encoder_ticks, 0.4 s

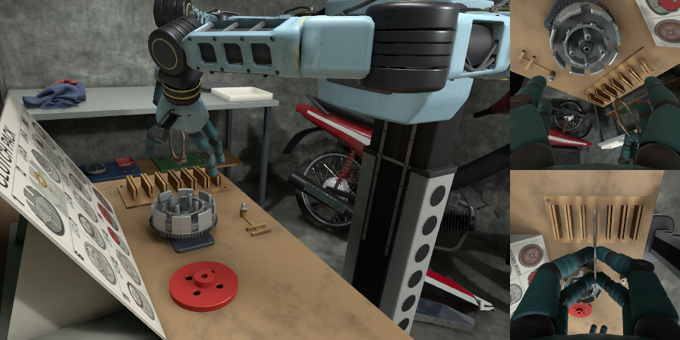R joints 85 59 -80 113 -91 95 54, 441 -228 188, 1 1 -100, -100 -1 -1, 0, tips 19 -6 130, 19 6 131, -19 6 130, -19 -6 130. L joints 89 17 -93 78 -71 71 12, 480 -53 161, -16 -39 -91, 71 -68 17, 112, tips 19 66 131, 19 -65 131, -19 -66 131, -19 66 131. Torso joints 705. Base. Camera 689 562 391, -47 -80 -37, -87 49 6
3015,2718,1136,3337,1017,3134,2658,0,19,-6,130,19,6,131,-19,6,130,-19,-6,130,3057,2237,993,2934,1245,2857,2182,112,19,66,131,19,-65,131,-19,-66,131,-19,66,131,705,0,0,2048

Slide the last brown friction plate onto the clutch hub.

3040,2699,1161,3407,1017,3053,2573,0,19,16,116,19,-26,107,-19,-26,106,-19,26,106,2987,2313,1107,2928,1388,2857,2074,112,19,66,131,19,-65,131,-19,-65,131,-19,65,132,704,0,0,2048
